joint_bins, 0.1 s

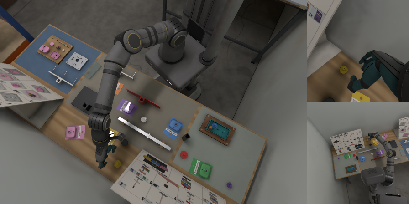R joints 11 60 53 61 -43 39 19, 641 235 877, -10 23 -97, 94 34 -1, 27, tips 14 12 90, 13 67 91, 6 37 62. Torso joints 471. Base. Camera 493 375 1640, -20 -26 -95, -75 66 -2

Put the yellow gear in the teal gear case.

128 134 129 126 123 125 128 87 128 128 128 128 128 128 128 128 128 128 128 128 128
